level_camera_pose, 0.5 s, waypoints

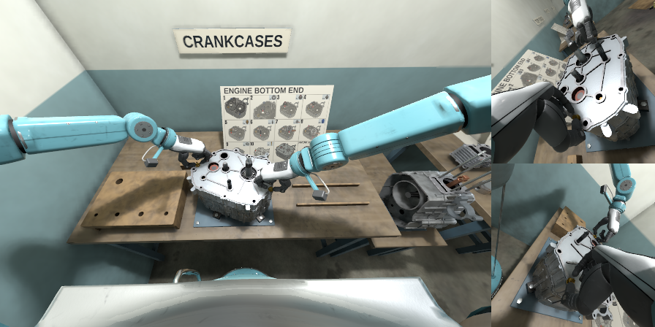R 79 470 258, 0 100 0, -96 0 27, 7, tips 17 31 107, 18 63 108, 6 43 74. L -169 470 357, 0 100 0, -91 0 -40, 7, tips 18 -31 106, 18 -63 108, 7 -44 74. Base. Camera 653, 0 79 61, 100 0 0
R520618314500600500404500527007t500500500i500500500m500500500 L458617339500600500409500460007t500500500i500500500m500500500 B500500500

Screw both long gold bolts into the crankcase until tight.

R520617314500600500405500470007 L457618339500600499446500416007
